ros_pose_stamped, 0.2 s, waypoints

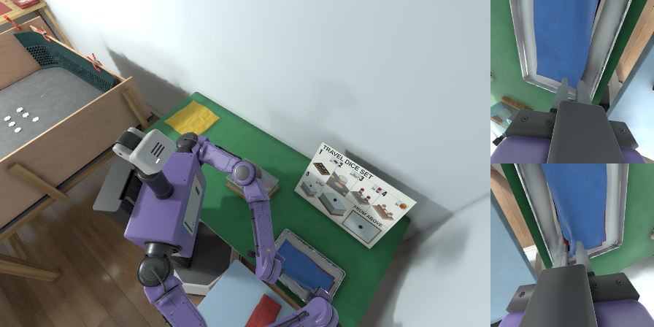R 622 -238 55, 12 33 -94, 53 78 34, 18. L 463 -132 54, 18 29 -94, -54 -77 -34, 18. Base. Camera 401 -340 1146, -9 53 -84, 99 10 -4
right_pose: {position: {x: 0.6216, y: -0.2380, z: 0.0553}, orientation: {x: 0.283, y: 0.942, z: 0.179, w: 0.011}}
right_gripper: {position: 0.0179}
left_pose: {position: {x: 0.4625, y: -0.1316, z: 0.0536}, orientation: {x: -0.939, y: 0.295, z: -0.044, w: 0.169}}
left_gripper: {position: 0.0179}
base: {forward: 0.0000, left: 0.0000, turn_left: 0.000}

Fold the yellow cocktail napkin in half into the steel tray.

right_pose: {position: {x: 0.6185, y: -0.2416, z: 0.0702}, orientation: {x: 0.285, y: 0.944, z: 0.167, w: 0.007}}
right_gripper: {position: 0.0209}
left_pose: {position: {x: 0.4602, y: -0.1347, z: 0.0696}, orientation: {x: -0.943, y: 0.292, z: -0.038, w: 0.157}}
left_gripper: {position: 0.0209}
